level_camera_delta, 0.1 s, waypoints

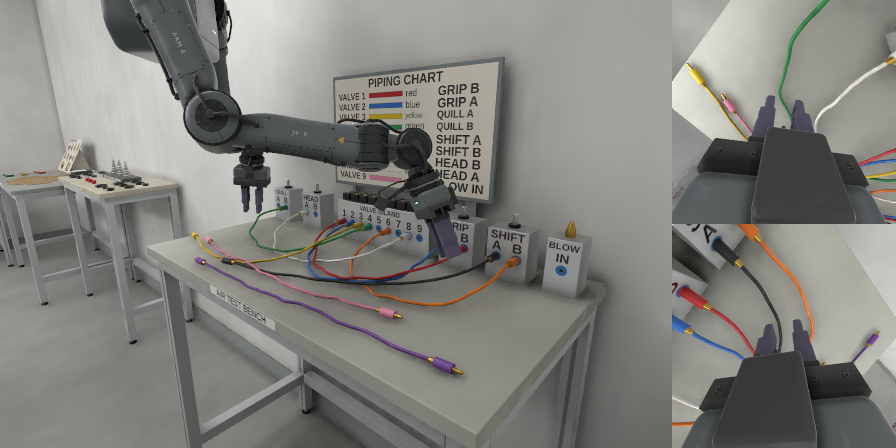R 211 256 726, 34 91 -23, 8 -27 -96, 26. L -251 254 1138, -10 99 14, 99 11 -7, 27. Base. Camera 344, -1 26 96, 100 3 0

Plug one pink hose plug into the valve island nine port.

R483503487504514500500 L487504495500490503500 B500500500
